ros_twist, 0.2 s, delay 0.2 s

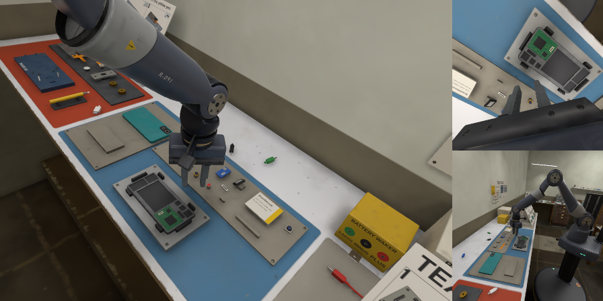R 337 -427 58, 1 0 -100, 8 100 0, 29. Base. Camera -75 -350 522, 72 -24 -65, -20 -97 14

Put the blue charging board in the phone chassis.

twist: {linear: {x: 0.109, y: -0.151, z: -0.012}, angular: {x: -0.01, y: 0.05, z: -1.35}}
gripper: {position: 0.029}
cmd_vel: {linear: {x: 0.000, y: 0.000}, angular: {z: 0.00}}
